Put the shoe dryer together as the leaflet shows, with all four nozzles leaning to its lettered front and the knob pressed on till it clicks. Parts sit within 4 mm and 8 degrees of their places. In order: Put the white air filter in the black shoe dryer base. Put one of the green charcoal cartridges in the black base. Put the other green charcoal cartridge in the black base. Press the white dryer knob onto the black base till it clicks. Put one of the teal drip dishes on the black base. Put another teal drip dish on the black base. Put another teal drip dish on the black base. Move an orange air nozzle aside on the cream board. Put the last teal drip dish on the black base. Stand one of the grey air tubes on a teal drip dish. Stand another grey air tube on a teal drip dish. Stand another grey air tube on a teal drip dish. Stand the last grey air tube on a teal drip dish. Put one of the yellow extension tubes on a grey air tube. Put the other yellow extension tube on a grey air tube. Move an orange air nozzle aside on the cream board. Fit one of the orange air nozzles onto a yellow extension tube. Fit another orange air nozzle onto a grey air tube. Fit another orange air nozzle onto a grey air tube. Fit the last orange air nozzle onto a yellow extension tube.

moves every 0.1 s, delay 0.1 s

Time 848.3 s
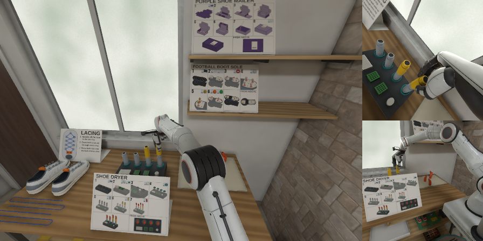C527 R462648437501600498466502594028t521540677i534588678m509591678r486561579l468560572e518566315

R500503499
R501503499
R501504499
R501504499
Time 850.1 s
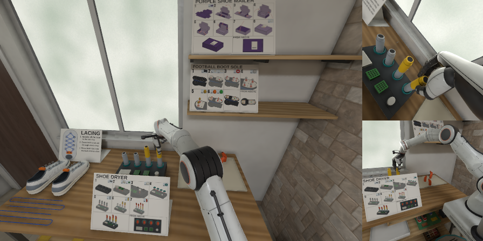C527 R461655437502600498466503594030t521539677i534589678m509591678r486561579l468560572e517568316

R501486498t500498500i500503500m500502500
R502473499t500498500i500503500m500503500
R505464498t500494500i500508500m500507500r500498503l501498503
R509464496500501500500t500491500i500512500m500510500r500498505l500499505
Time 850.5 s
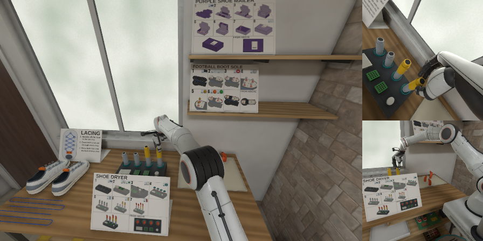C527 R462645437502600498466503594038t521536677i534594678m510596678r486560580l469559573e518566315

R519472494500502500500r500496507l500498505
R529483492500504500500t501497500r500498508l502496505
R542496488500509500500l502497505
R550505486501515500500r500501505l500501504
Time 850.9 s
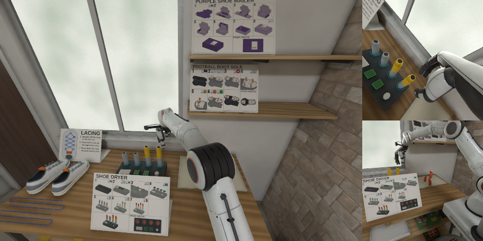C527 R474638434501600498473502596053t521529677i534604678m510604678r486557589l470555580e524558308

R557512484501520500500m499500500r500500503l500501504
R559515484500523500500r500500503
R559517485500524499500
R559517487500524499500l501499501
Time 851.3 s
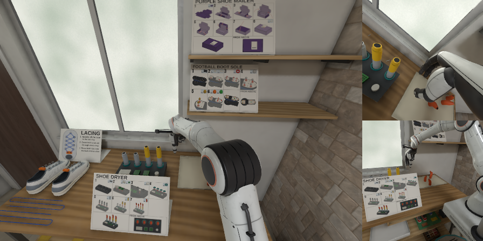C527 R495643429500600499501501600053t522529677i534604678m509604678r486557593l469556584e529551301

R560517491500525499500
R560517495501525499500
R560518499501525499500
R560518503500525499500
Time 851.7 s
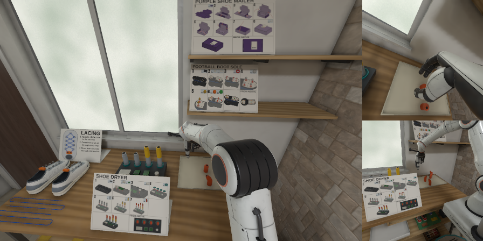C527 R524652426499600501542499591053t522529677i534604678m509604678r486557594l470555584e535548299

R559518508500525499500
R558518513500525499500
R558517517500525499500
R556516521501524499500
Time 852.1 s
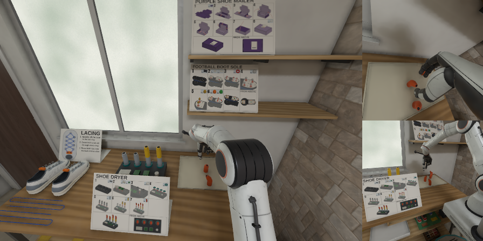C527 R549659431498600501572500569053t522529677i534604678m509604678r486557594l470555584e539555309

R556517524501525499500
R555517526501525500500
R554517527501523500500
R552516526501520499500
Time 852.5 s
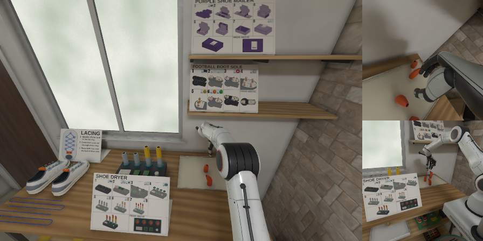C527 R569666441498600502590501543053t522529677i534604678m509604678r486557594l470555584e543566320

R546516523501515499500
R538515519501509499500
R527514513501505499500
R515513507
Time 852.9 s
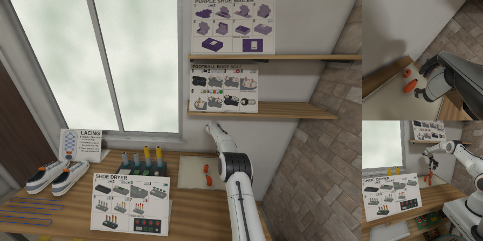C527 R589673451498600502597501524053t522529677i534604678m509604678r486557594l470555584e551590334

R506508503501501499500
hold
hold
hold
